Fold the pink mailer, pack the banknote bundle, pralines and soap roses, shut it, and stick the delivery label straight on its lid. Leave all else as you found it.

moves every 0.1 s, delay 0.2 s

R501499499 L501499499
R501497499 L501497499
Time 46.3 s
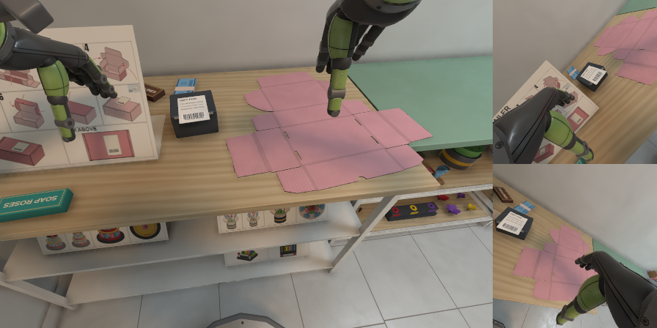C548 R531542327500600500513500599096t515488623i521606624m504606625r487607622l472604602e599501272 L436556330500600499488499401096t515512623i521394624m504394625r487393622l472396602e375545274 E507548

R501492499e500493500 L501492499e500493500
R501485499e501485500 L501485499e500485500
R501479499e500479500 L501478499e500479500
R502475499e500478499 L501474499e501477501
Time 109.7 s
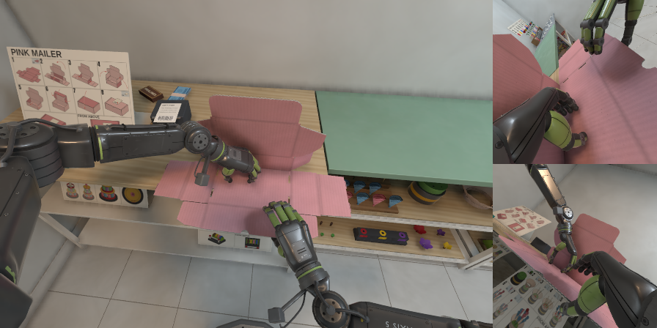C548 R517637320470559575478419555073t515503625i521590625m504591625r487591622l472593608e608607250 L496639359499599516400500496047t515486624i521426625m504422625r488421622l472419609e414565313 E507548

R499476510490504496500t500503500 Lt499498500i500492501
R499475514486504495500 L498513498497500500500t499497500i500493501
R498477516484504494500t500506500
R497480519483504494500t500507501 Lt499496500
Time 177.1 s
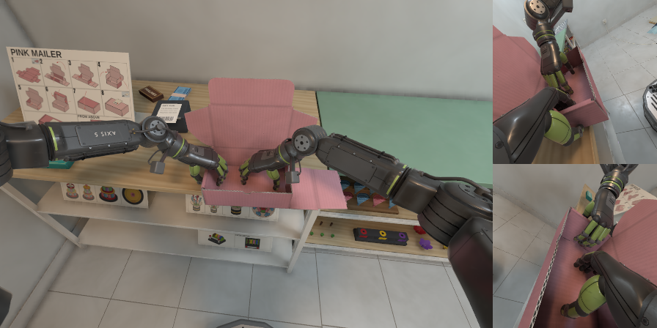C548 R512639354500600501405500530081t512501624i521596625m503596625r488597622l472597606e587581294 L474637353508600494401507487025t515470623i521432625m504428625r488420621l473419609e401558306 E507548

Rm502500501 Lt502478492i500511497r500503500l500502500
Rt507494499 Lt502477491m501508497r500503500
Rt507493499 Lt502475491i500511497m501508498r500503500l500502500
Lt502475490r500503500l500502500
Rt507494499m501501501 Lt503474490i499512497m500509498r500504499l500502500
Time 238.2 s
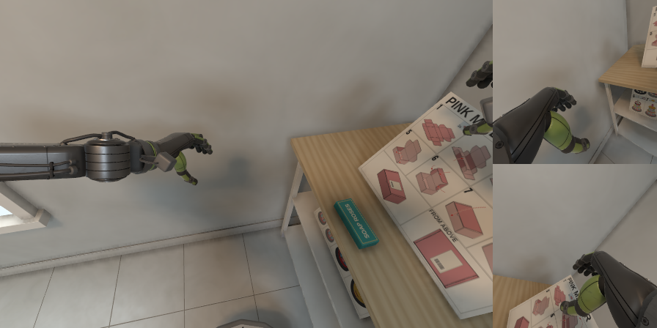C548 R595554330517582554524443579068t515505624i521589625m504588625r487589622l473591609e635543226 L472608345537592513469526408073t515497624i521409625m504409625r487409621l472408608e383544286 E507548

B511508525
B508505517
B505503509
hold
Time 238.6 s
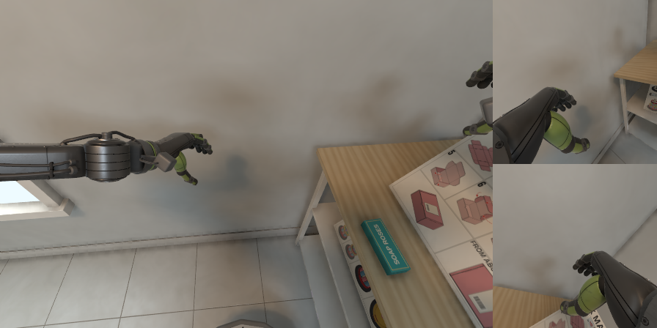C548 R595554330518582554524443579068t515505624i521589625m504588625r487589622l473591609e635543228 L472608345537592513469526408073t515497624i521409625m504409625r487409621l472408608e382544285 E507548

hold
hold
hold
hold
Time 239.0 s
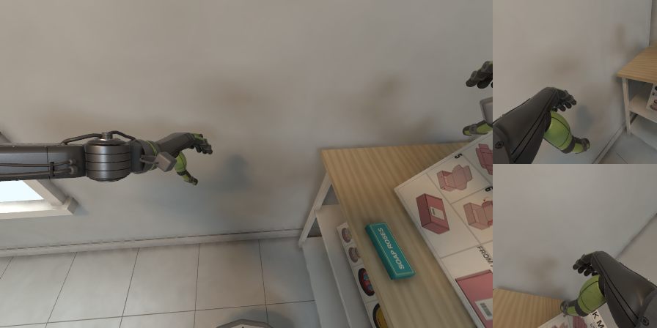C548 R595554330517582554524443579068t515505624i521589625m504588625r487589622l473591609e634543230 L472608345537592513469526408073t515497624i521409625m504409625r487409621l472408608e381544285 E507548

E499500
E487498
E463494
E430489
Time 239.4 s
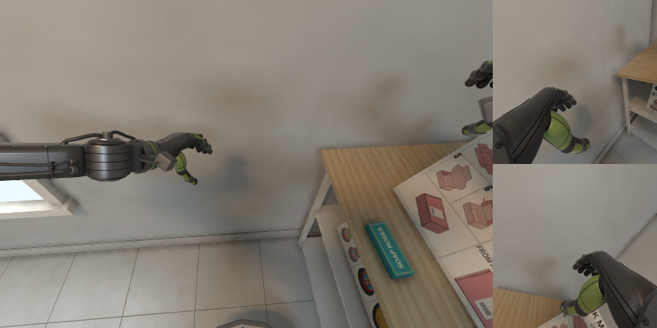C548 R595554331517582554523443579068t515505624i521589625m504588625r487589622l473591609e634543231 L471608345537592513470526408073t515497624i521409625m504409625r487409621l472408608e381544285 E507548

E399485
E373481
E356479
E350478
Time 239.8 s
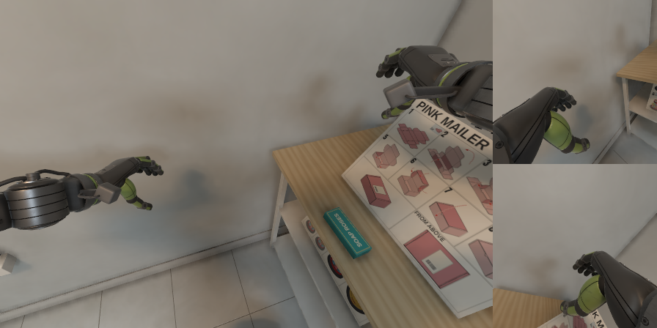C545 R560555354500582557498443582068t515505624i521589625m504588625r487589622l473591609e628544271 L438609330531592524499526403073t515497624i521409625m504409625r487409621l472408608e370545246 E489545

E354478
E370480
E395484
E428489
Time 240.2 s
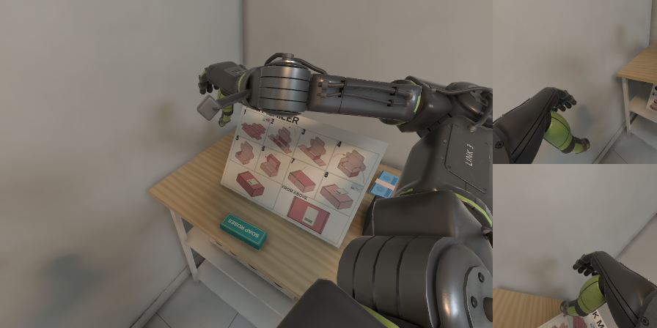C540 R474557364466582546450443565068t515505624i521589625m504588625r487589622l473591609e578546337 L390611272511592538557526422073t515497624i521409625m504409625r487409621l472408608e386547163 E452540

hold
hold
hold
hold
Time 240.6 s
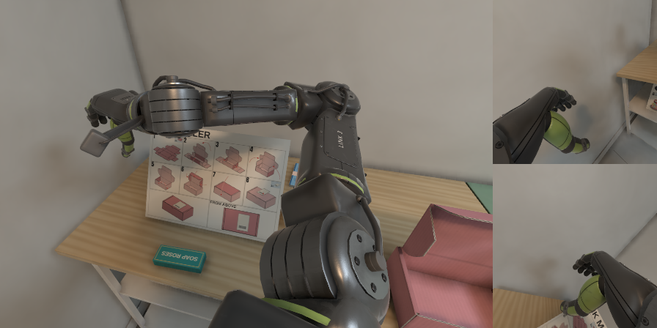C537 R434558349454582533432443547068t515505624i521589625m504588625r487589622l473591609e541547355 L382612235499592539578526443073t515497624i521409625m504409625r487409621l472408608e411548131 E435537

hold
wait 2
R511498508500500499500t500490500i500509500m500510500r500509500l500508497
R523498517499499497500
R533498525499499495500r500508500
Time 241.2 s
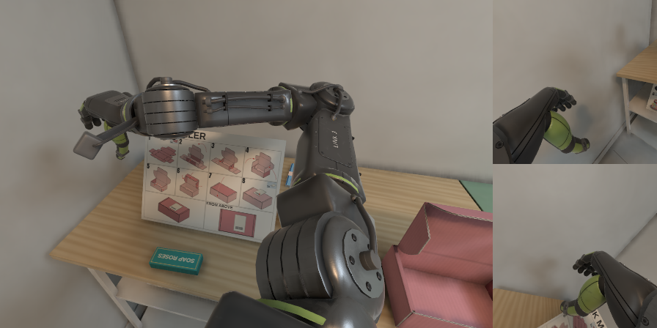C537 R433558348453582533432443546069t515505624i521589625m504588625r487589622l473591609e540547356 L382612234498592539579526444073t515497624i521409625m504409625r487409621l472408608e412548130 E434537

R538497530499498494500t500498500
R541497533498498494500
R541498533498499494500
R540498532499499494500e517526487
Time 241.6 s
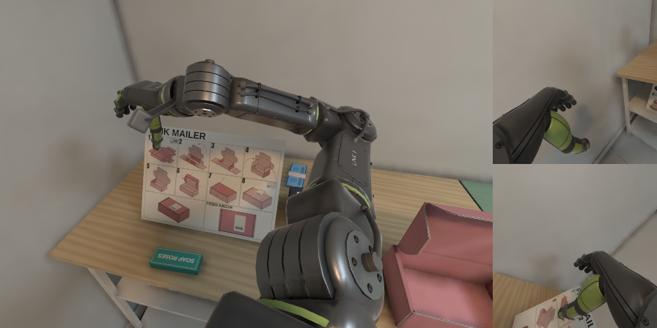C537 R447558360459586530427449545088t515496624i521597625m504598625r487598622l473597606e552558352 L382612234498592539578526444073t515497624i521409625m504409625r487409621l472408608e412548130 E434537

R540497532499498494500
R540497532498498493500
R540498533498498493500
R540500532499499493500
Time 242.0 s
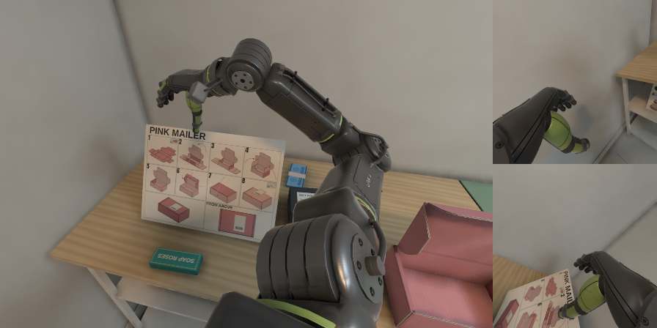C537 R465557374466590526421457545087t515496625i521597625m504598625r487599622l473597606e560569345 L382612234498592539579526444073t515497624i521409625m504409625r487409621l472408608e412548130 E434537

R540502531500499492500e504506496
R539508530500498491500e502506497
R537514529500498490500e502506497
R536519528501499489500
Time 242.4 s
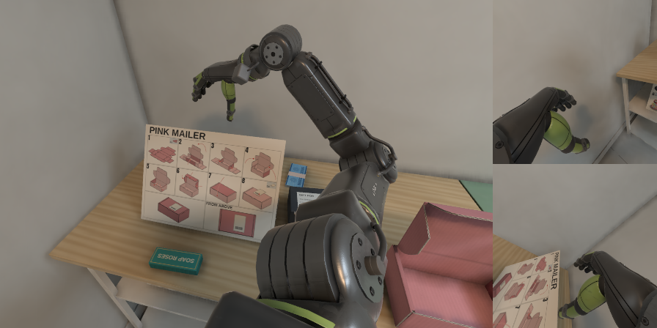C537 R483559388475594524416467543087t515496625i521597625m504598625r487599622l473597606e563572343 L382612234498592539578526444073t515497624i521409625m504409625r487409621l472408608e412548130 E434537

R536521526502499488500
R536522526501499488500
R536523525501498489500
R534527522501498491500e504506495
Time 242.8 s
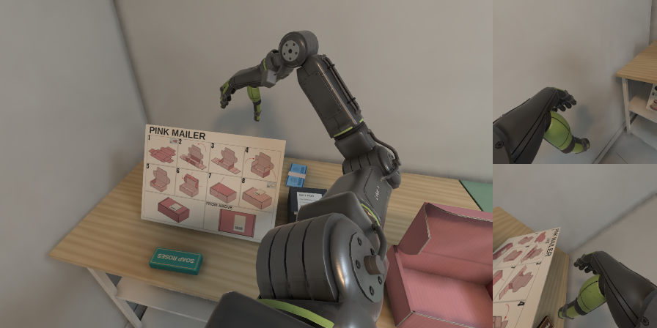C537 R499568400490597524411481541087t515496625i521597625m504598625r487599622l473597606e565574341 L382612234498592539578526444073t515497624i521409625m504409625r487409621l472408608e412548130 E434537

R532532518501499493500
R530536515501499496500
R530539512501498498500
R529540510501498498500e507516487
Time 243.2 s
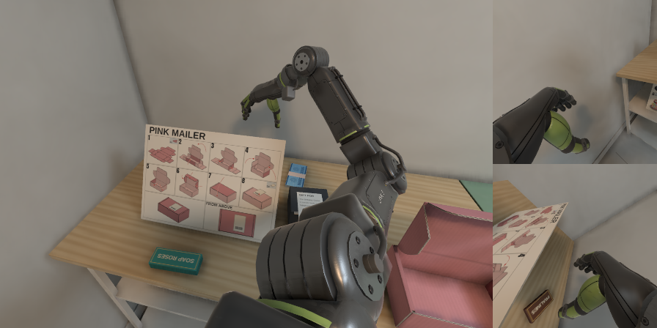C537 R515581410501597524408492538087t515496625i521597625m504598625r487599622l473597606e567576338 L382612234498592539579526444073t515497624i521409625m504409625r487409621l472408608e412548130 E434537

R528540510501498498500e504515490
R528540512e503512492
R529540512500498499500e502509493
R529540511500498498500e500507496
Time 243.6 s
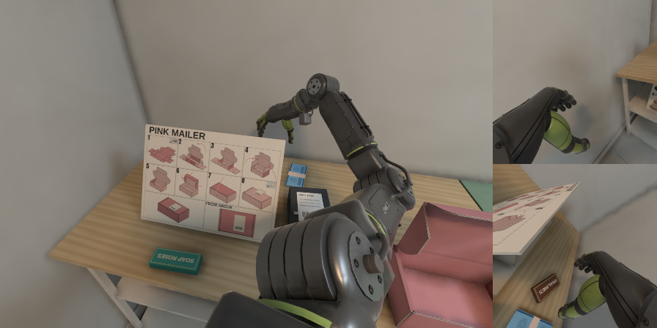C537 R527599415503597525407494535087t515496625i521597625m504598625r487599622l473597606e570582333 L382612234498592539578526444073t515497624i521409625m504409625r487409621l472408608e412548130 E434537

R528540511501498498500e498507498
R528540511501499498500e495508500
R527539510500499498500
R523532509500498499500
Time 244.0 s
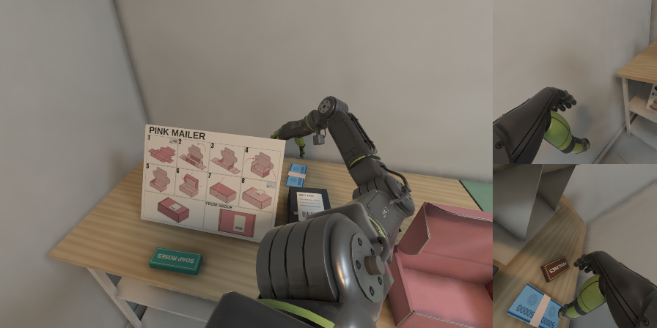C537 R540618420504597525406496533087t515496625i521597625m504598625r487599622l473597606e570585331 L382612234498592539578526444073t515497624i521409625m504409625r487409621l472408608e412548130 E434537

R518524507
R509513503501500499500
hold
hold
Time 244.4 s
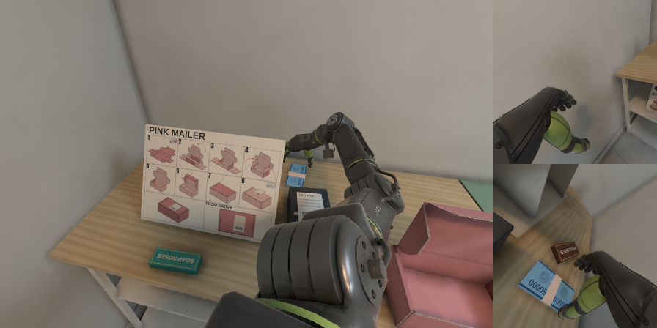C537 R549631424505597525405497531087t515496625i521597625m504598625r487599622l473597606e567587334 L382612234498592539578526444073t515497624i521409625m504409625r487409621l472408608e412548130 E434537

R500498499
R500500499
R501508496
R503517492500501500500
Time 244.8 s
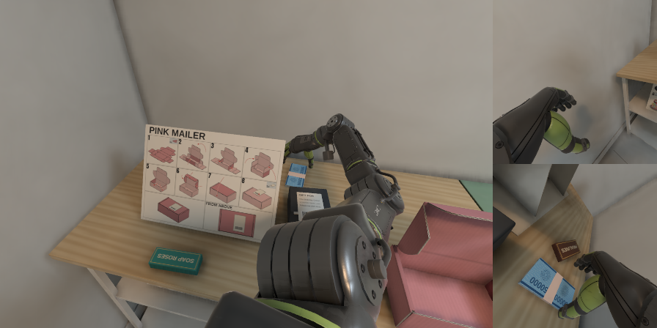C537 R550631424506597526405497531087t515496625i521597625m504598625r487599622l473597606e567587334 L382612234498592539579526444073t515497624i521409625m504409625r487409621l472408608e412548130 E434537

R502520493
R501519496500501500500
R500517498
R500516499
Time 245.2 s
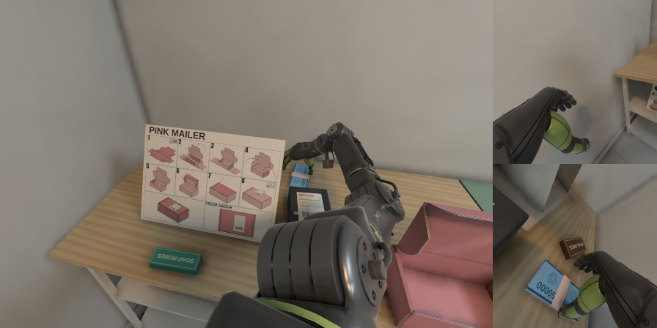C537 R550639422506597525405497532087t515496625i521597625m504598625r487599622l473597606e567590331 L382612234498592539578526444073t515497624i521409625m504409625r487409621l472408608e411548130 E434537

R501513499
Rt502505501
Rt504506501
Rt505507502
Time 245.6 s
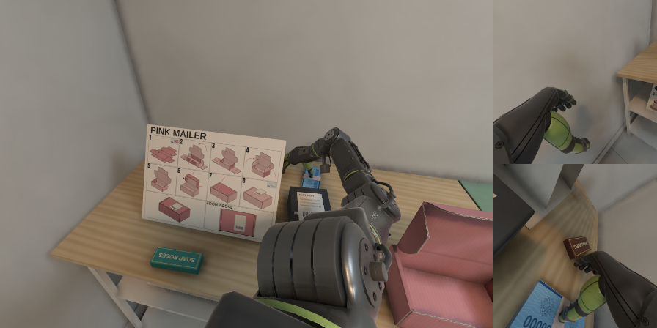C537 R550642423508596526405499532092t512491623i521597625m504598625r487599622l473597606e567591333 L382612235498592540579526444073t515497624i521409625m504409625r487409621l472408608e412548131 E434537

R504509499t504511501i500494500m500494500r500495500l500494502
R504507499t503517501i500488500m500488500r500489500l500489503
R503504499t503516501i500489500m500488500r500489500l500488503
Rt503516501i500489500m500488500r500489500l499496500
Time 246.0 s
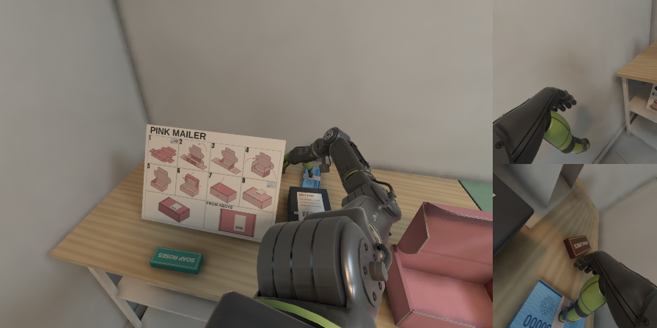C537 R550642423509596525405500533087t512493623i521594626m504595625r487596622l473593608e567591333 L382612234498592540579526444073t515497624i521409625m504409625r487409621l472408608e412548131 E434537

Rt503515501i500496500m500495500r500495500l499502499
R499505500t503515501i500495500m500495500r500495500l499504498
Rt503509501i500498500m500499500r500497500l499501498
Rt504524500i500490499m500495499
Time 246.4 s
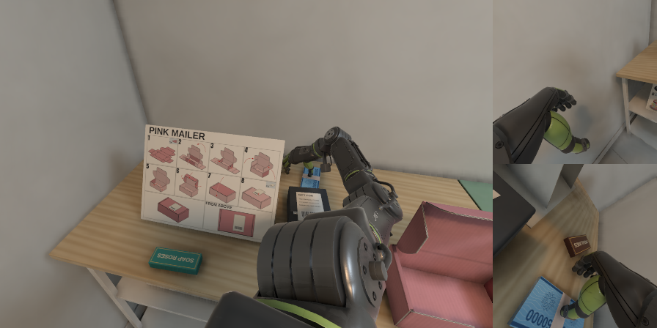C537 R551641422508596525405500533069t512499624i521582626m504582625r487584622l474582611e567591332 L382612234498592540578526444073t515497624i521409625m504409625r487409621l472408608e411548131 E434537

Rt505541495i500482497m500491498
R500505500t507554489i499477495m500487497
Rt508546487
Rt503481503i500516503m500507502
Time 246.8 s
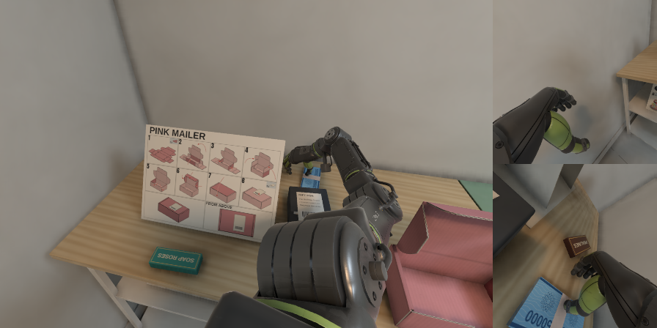C537 R551641422508596525405499532037t510520623i521568624m504575624r487581622l473583609e567591332 L382612234498592540578526444073t515497624i521409625m504409625r487409621l472408608e411548131 E434537

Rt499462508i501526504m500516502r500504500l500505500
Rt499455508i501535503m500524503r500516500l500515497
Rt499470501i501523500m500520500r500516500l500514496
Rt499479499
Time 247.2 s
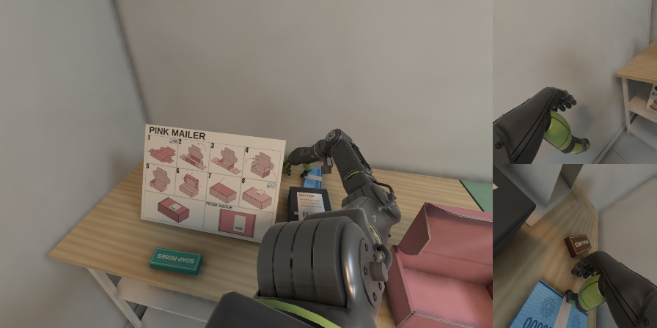C537 R551643422506597525405497532047t516519624i521580626m504581625r487583622l473586609e566592331 L382612234498592539578526444073t515497624i521409625m504409625r487409621l472408608e412548130 E434537

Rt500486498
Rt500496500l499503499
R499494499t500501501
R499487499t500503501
